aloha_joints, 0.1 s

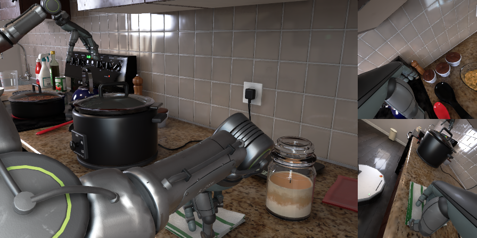R joints -2 47 98 80 -78 -67, 440 -468 20, -1 -3 -100, 34 94 -3, 23, tips 18 27 148, 18 84 149, 7 52 88, -12 48 79, -26 47 71. L joints 34 52 98 48 -91 15, 688 495 307, 0 0 -100, -100 0 0, 114, tips 18 13 147, 25 -124 148, 5 -124 149, -15 -125 145, -33 -123 122. Torso joints 928. Camera 37 -846 403, 66 71 -26, 73 -68 0
[0.589, 0.899, 1.712, 0.835, -1.588, 0.270, 1.00, 0.018, 0.013, 0.147, 0.025, -0.124, 0.148, 0.005, -0.124, 0.149, -0.015, -0.125, 0.145, -0.033, -0.123, 0.122, -0.035, 0.826, 1.711, 1.391, -1.370, -1.177, 0.20, 0.018, 0.027, 0.148, 0.018, 0.084, 0.149, 0.007, 0.052, 0.088, -0.012, 0.048, 0.079, -0.026, 0.047, 0.071, 0.928]

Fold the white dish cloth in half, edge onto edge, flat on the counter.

[0.590, 0.899, 1.712, 0.835, -1.589, 0.270, 1.00, 0.018, 0.013, 0.147, 0.025, -0.124, 0.148, 0.005, -0.124, 0.149, -0.015, -0.125, 0.145, -0.033, -0.123, 0.122, -0.032, 0.817, 1.715, 1.378, -1.375, -1.168, 0.14, 0.018, 0.031, 0.148, 0.018, 0.080, 0.149, 0.007, 0.052, 0.088, -0.011, 0.048, 0.079, -0.025, 0.046, 0.071, 0.928]
